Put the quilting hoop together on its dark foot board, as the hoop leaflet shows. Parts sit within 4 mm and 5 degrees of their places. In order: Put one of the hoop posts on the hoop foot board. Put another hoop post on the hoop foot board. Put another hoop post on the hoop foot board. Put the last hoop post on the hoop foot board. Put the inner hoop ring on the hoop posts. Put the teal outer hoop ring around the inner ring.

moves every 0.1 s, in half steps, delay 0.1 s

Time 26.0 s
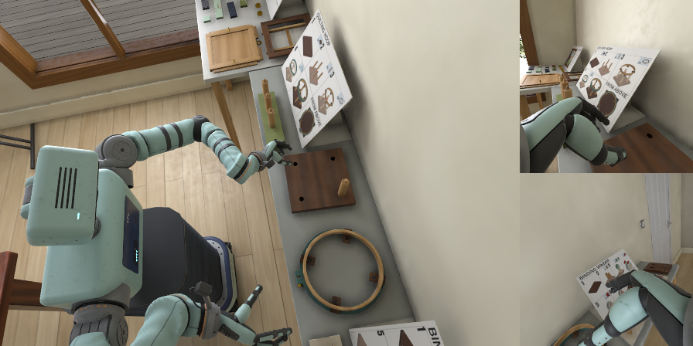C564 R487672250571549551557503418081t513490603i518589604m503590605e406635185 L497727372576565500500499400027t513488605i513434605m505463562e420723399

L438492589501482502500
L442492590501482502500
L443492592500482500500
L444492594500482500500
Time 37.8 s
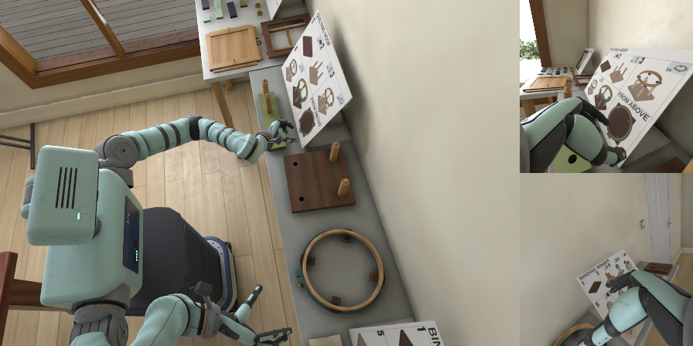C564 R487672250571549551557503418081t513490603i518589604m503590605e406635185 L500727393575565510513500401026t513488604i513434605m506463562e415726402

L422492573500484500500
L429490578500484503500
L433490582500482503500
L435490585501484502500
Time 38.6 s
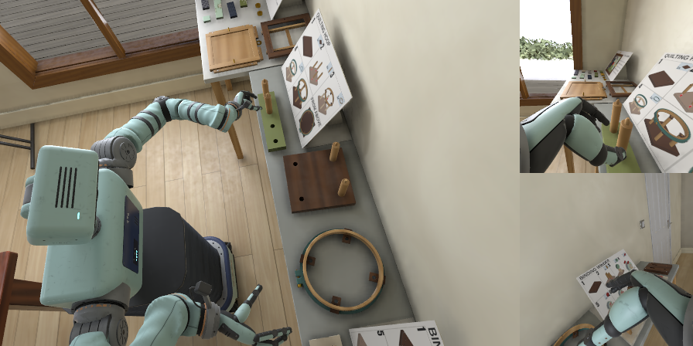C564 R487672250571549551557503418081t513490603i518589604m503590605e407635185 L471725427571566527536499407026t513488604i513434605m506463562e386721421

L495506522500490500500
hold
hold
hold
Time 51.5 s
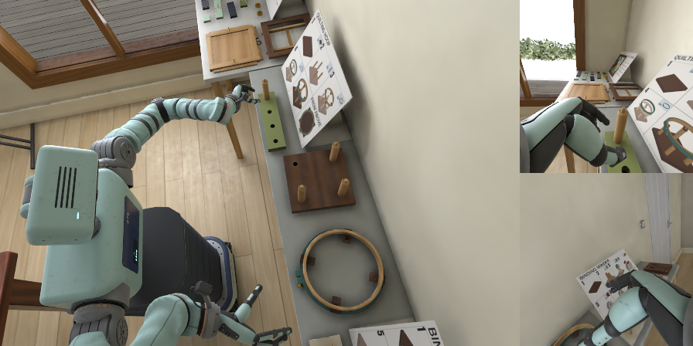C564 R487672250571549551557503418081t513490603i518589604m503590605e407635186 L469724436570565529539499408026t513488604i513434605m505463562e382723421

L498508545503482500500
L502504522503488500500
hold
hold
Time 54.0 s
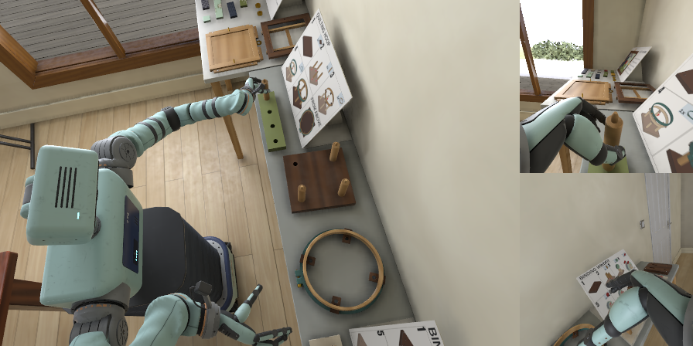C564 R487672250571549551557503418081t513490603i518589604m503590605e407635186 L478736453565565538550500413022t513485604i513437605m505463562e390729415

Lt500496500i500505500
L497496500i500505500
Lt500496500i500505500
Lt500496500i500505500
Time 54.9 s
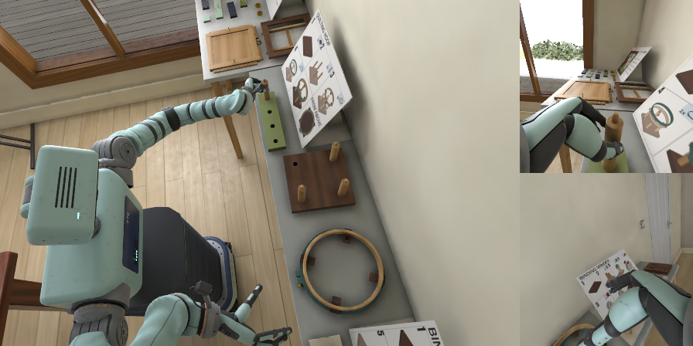C564 R487672250571549551557503418081t513490603i518589604m503590605e407635186 L478736453565565538550500413013t513480605i513446606m505463562e390729415

hold
Lt501487497i501511497m500500497
Lm500500497
hold
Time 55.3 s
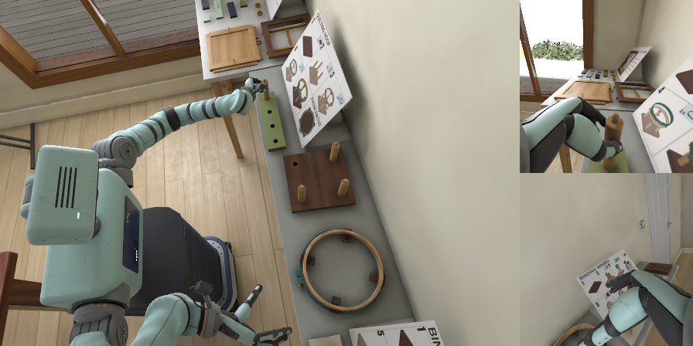C564 R487672250571549551557503418081t513490603i518589604m503590605e407635186 L478736453565565538550500413011t513479604i514447605m505463559e390729415

L499494498m500500497
L499478498
L497460497
L501446482500508500500m500500498
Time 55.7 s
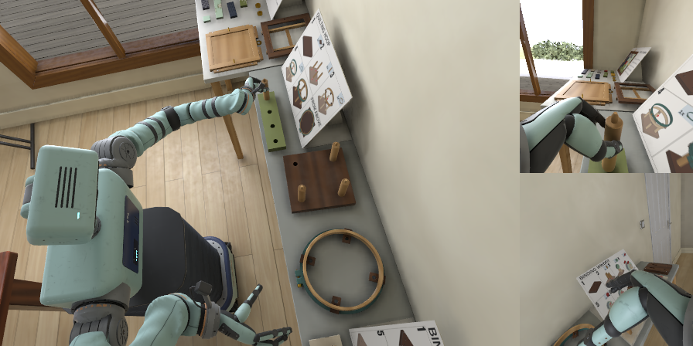C564 R487672250571549551557503418081t513490603i518589604m503590605e407635186 L478734453565565538550500413011t513478604i513447605m505463556e390728416

L506442462500516500500
L512460432499520498500
L517482407500520500500m500499499
L520494397500520500500
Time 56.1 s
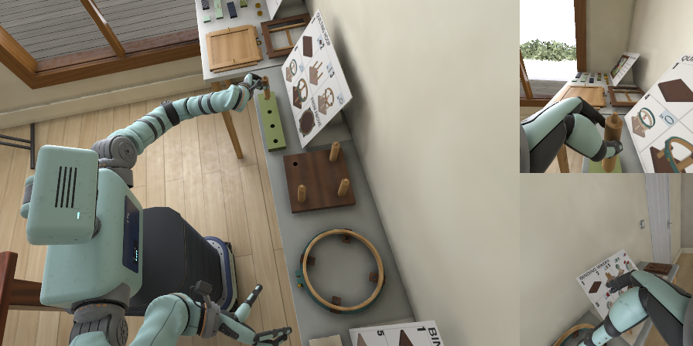C564 R487672250571549551557503418081t513490603i518589604m503590605e406635186 L480725444569565531541500409011t513478604i513447605m505463554e391724418

L520498394498520501500e525500490
L520498394498520501500e531498488
L520496394499520498500e536500484
L521496396499520498500
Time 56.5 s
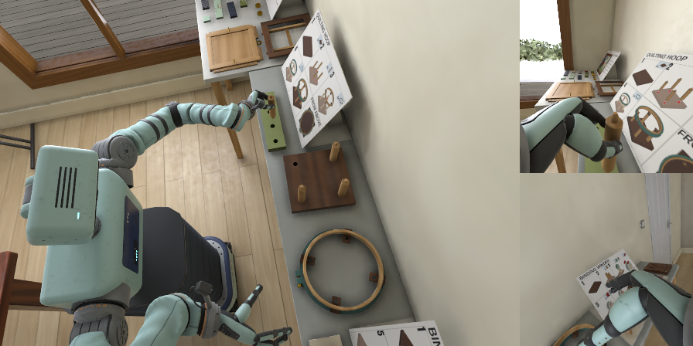C564 R487672250571549551557503418081t513490603i518589604m503590605e407635186 L485724421572566521527500404011t513478604i513447605m505462553e397724416

L523498394500520500500
L526498395498518501500
L531500398498518501500
L540502403500522500500
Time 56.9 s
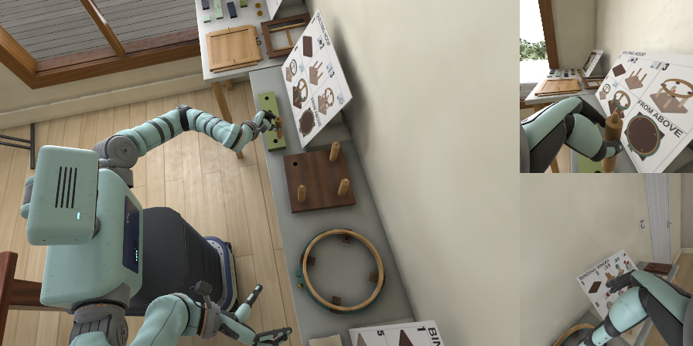C564 R487672250571549551557503418081t513490603i518589604m503590605e407635186 L491724397575566510514500401011t513478604i513447605m505462553e407723411

L545504410499524498500
L541504433499520498500
L535504457499516498500
L519504479
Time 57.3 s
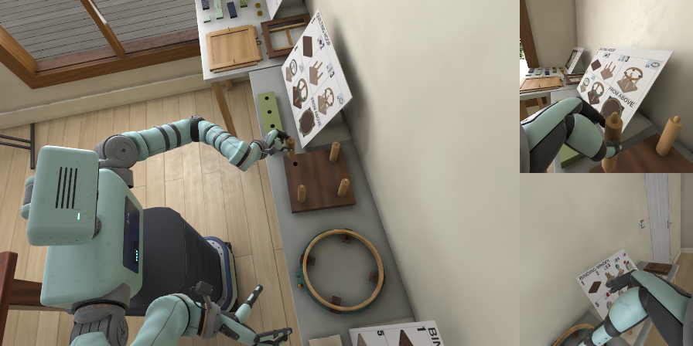C564 R487672250571549551557503418081t513490603i518589604m503590605e407635186 L502726379575566499498500400011t513478604i513447605m505462553e417727400

L503502495500504500500
L497500503500502500500
L497498503
hold
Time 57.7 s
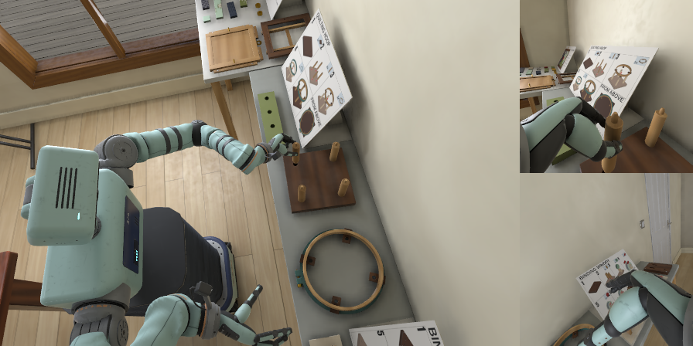C564 R487672250571549551557503418081t513490603i518589604m503590605e406635186 L504727376575566495494500400011t513478604i513447605m505462553e418728398

hold
L497504500
L494512499
L494514499
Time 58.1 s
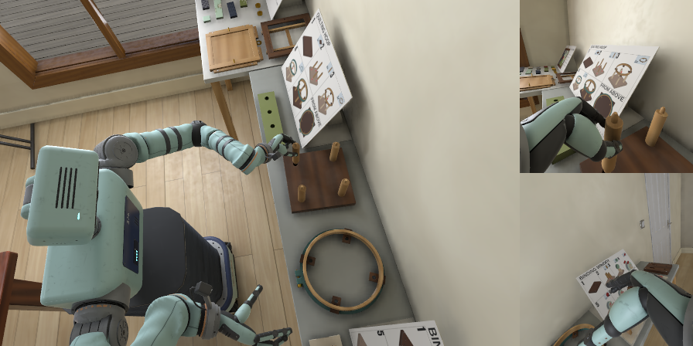C564 R487672250571549551557503418081t513490603i518589604m503590605e406635186 L504728376575566495494500400011t513478604i513447605m505462553e417729398

L497512500
L497508500
L498508501
L498508501
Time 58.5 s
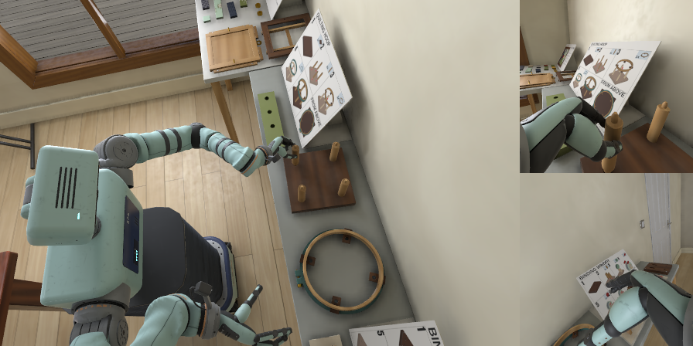C564 R487672250571549551557503418081t513490603i518589604m503590605e406635186 L504731376575566495494500400011t513478604i513447605m505462553e416731397

L497506500
L497502500t500488497i502512496
hold
hold
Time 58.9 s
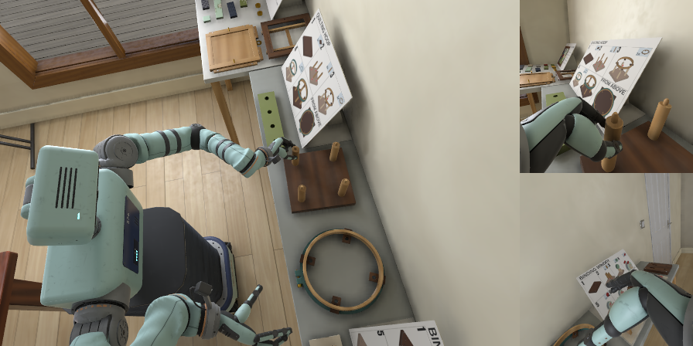C564 R487672250571549551557503418081t513490603i518589604m503590605e406635186 L504733376575566495494500400011t513478604i513447605m505462553e415732396

L497500500
L497504500
L497506500502500499500
L496506498
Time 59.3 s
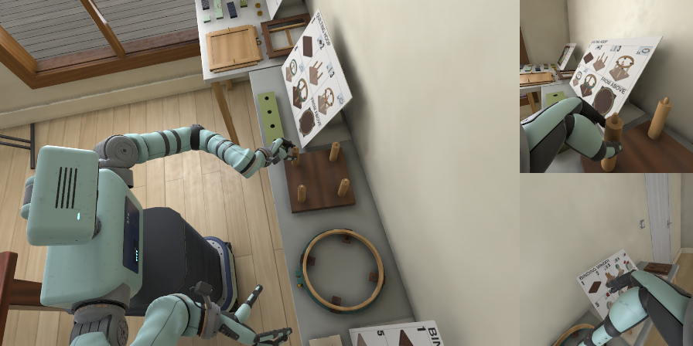C564 R487672250571549551557503418081t513490603i518589604m503590605e406635186 L504734376575565495494500400011t512479604i513447605m505462553e415733396

L496504498
L497502500t500491498i501509498e500498503
Lt500497499i500503499
Lt500501500i500499500
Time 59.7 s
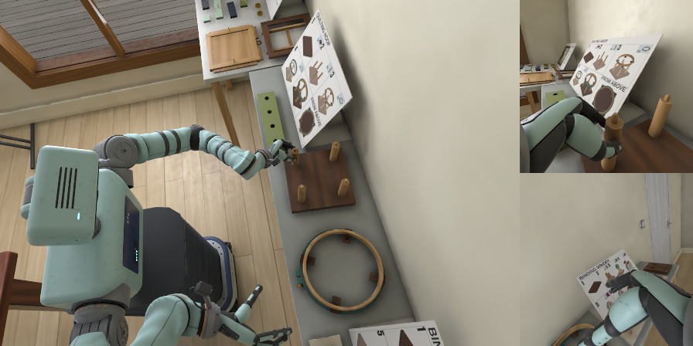C564 R487672250571549551557503418081t513490603i518589604m503590605e406635186 L504736375576565495494500400011t512478604i513446605m505462553e414733396

Lt500502500i500499500
Lt500502500i500498500
Lt500502500i500498500
Lt500505500i500493500m500500501
Lt500508500i500490500m500499503
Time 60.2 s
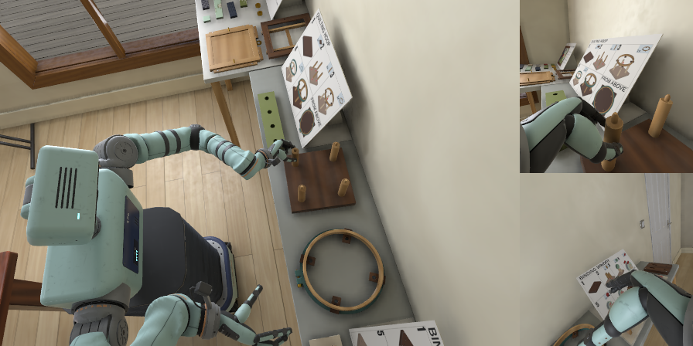C564 R487672250571549551557503418081t513490603i518589604m503590605e407635186 L504736375576565495494500400015t512481604i513444605m505462553e414733397

Lt501506500m500500505
Lm500500505
Lm500500505
Li500499500m500501504
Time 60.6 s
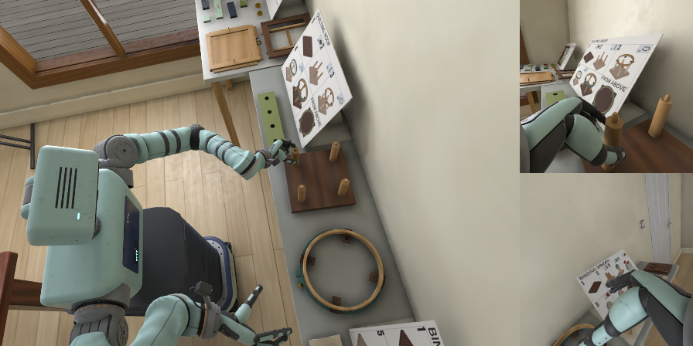C564 R487672250571549551557503418081t513490603i518589604m503590605e407635186 L504736375576565495494500400026t513488604i513434605m505462558e414733397

Lm500501503
Lm500501502
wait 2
R497498500
R496502498503500503500
R493510495506502508500
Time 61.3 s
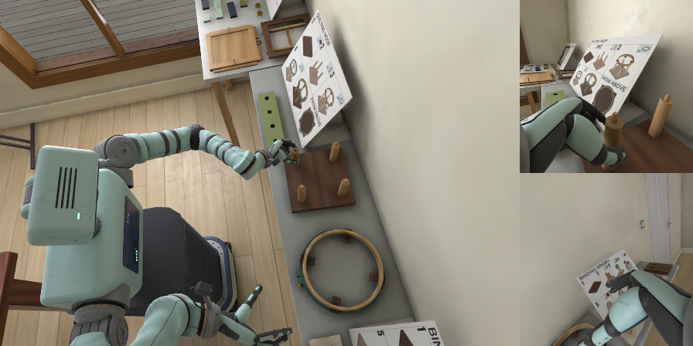C564 R487672250571549551557503418081t513490603i518589604m503590605e407635186 L504736375576565495494500400026t513488604i513434605m505463562e414733397

R494518492508502514500
R490528490513502520500e500510490
R487536490517502525500e497514487
R481544492523502528500e501520482
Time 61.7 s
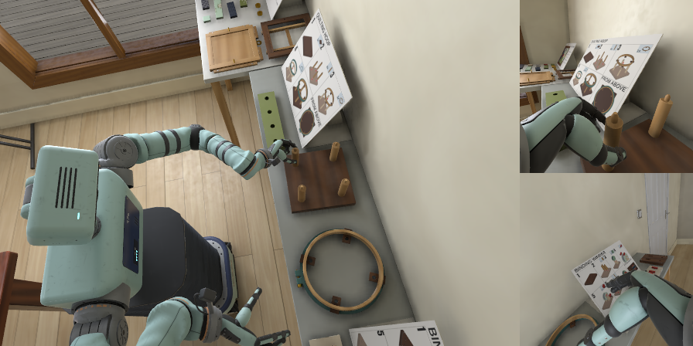C564 R486677249566553554555515418081t513490603i518589604m503590605e407637183 L504736375576565495494500400026t513488604i513434605m505463562e414733396

R476550496528502534500e501526479
R471552503534502539500e501530476
R463552512541500544500e502538473
R458548521545498546500e502540473
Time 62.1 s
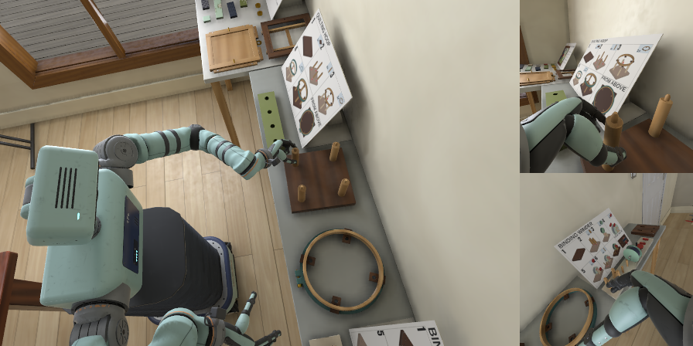C564 R481688248553556564546545423081t513490603i518589604m503590605e407643178 L504736375576565495494500400026t513488604i513434605m505463562e414733397

R453542530552498548500e504544473
R450532540559498550500e506550472
R449518549567498551500
R451504554571500553500e510562477
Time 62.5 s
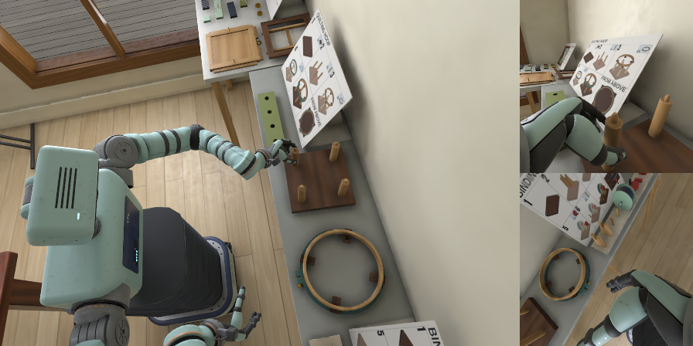C564 R470698256533542585522584450081t513490603i518589604m503590605e407654172 L504735375576565495494500400026t513488604i513434605m505463562e414733396

R457486558575500555500e513562482
R464470557579502557500e517570483
R472456551580504561500e520574487
R477448542577504567500e522574492
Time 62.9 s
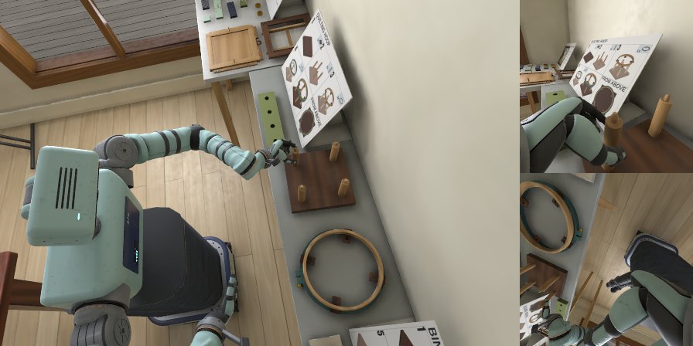C564 R461695269524501597480598504081t513490603i518589604m503590605e410668167 L504735375576565495494500400026t513488604i513434605m505463562e414733397

R484438534572500570500e529574497
R484428525569490576500e531568503
R484414515568478579500e532554508
R484398503568468579500e537546514
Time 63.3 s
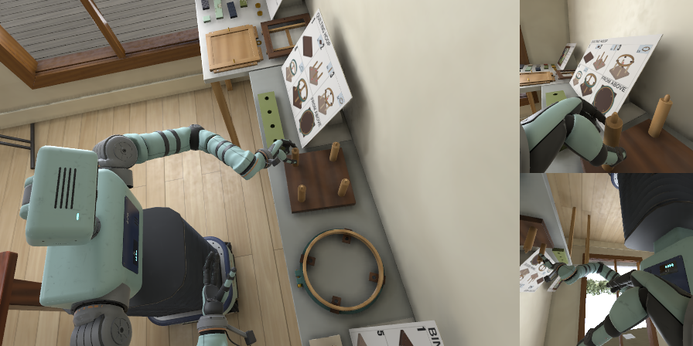C564 R457680276534466588433557548081t513490603i518589604m503590605e416683166 L504735375576565495494500400026t513488604i513434605m505463562e414733396

R487378484571458576500e539538517
R501366463579452573500e545532521
R523362443584454569500e544524523
R549374424588456568500e546522525
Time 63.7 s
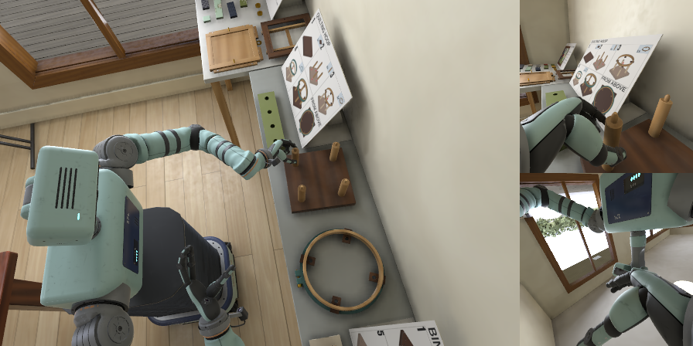C564 R456654272537445574407483533081t513490603i518589604m503590605e423690170 L504735375576565495494500400026t513488604i513434605m505463562e414733397

R575392411591460568500e548518528
R600422407589468569500e548516531
R616456412584474573500e544512529
R625488423581478576500e543508532
